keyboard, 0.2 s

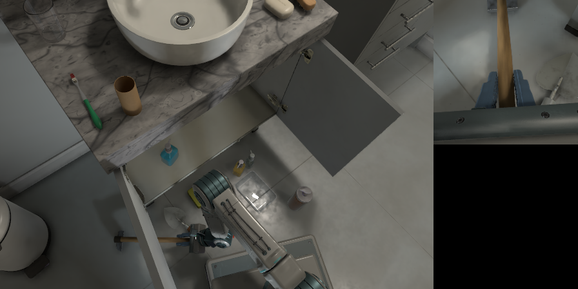R -84 1405 221, -78 63 3, 2 -2 100, 22. Camera 1496, 5 90 43, 100 -5 0

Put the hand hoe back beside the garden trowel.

> a4 f26 s2 x22
